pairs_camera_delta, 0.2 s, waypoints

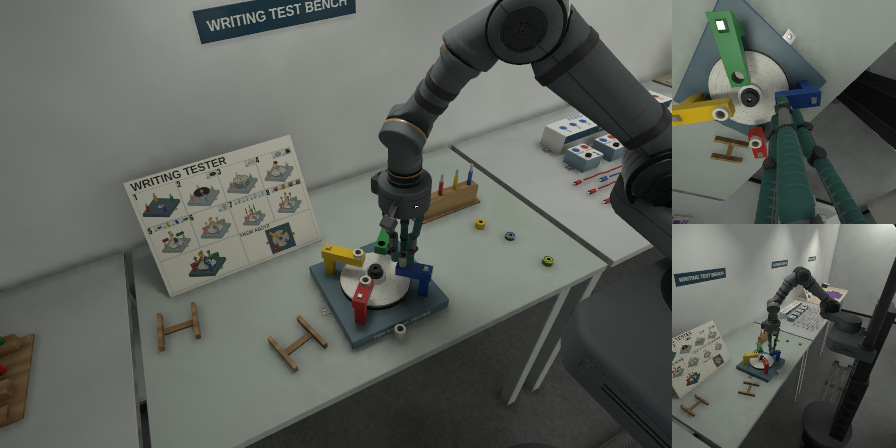R 146 64 879, 9 75 65, 95 -26 16, 22. Base. Camera 786, -7 -75 -66

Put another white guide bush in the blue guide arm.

position x=+0 y=+0 z=+0 rotation rx=+0.5 ry=-0.2 rz=+0.1 grip=-8 | base forward=+0 left=+1 turn_left=+0.0
